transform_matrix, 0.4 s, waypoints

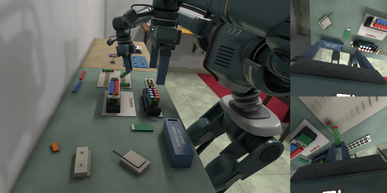R 423 -229 94, -23 11 -97, -39 -92 -2, 17. L 378 175 239, 0 0 -100, 0 -100 0, 110. Base. Camera 488 665 417, -16 -87 -46, -99 12 11
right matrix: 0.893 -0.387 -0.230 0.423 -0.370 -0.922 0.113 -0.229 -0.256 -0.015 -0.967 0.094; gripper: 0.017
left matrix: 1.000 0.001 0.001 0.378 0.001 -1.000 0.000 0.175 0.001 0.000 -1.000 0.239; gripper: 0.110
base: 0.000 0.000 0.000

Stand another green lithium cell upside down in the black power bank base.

right matrix: 0.540 -0.625 -0.563 0.372 -0.420 -0.780 0.463 -0.123 -0.729 -0.013 -0.684 0.123; gripper: 0.010
left matrix: 1.000 0.001 0.000 0.378 0.001 -1.000 0.000 0.175 0.000 0.000 -1.000 0.239
